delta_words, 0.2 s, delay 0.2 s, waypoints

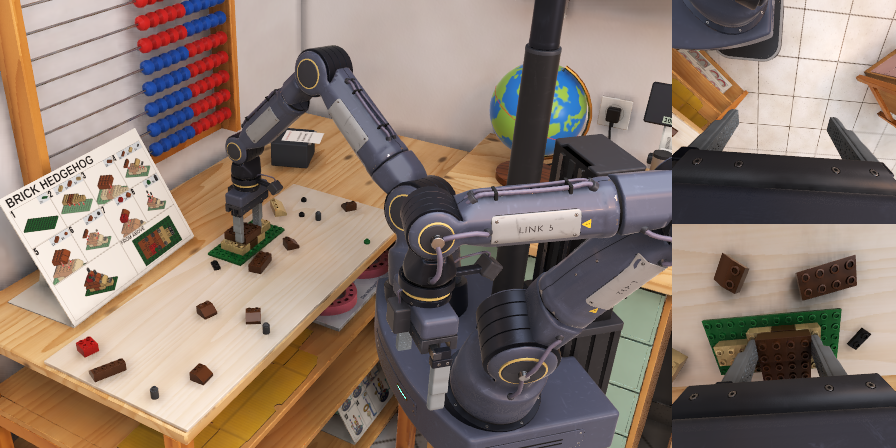R -196 965 1636, 0 100 0, -49 0 -87, 62. L 120 683 804, 0 100 0, 26 0 -97, 110. Base. Camera 1021, 1 50 87, 100 -1 0

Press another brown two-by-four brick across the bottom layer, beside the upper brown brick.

R right 1 down 10 near 1 tipright 1 close 10 L left 1 away 1 B500500500
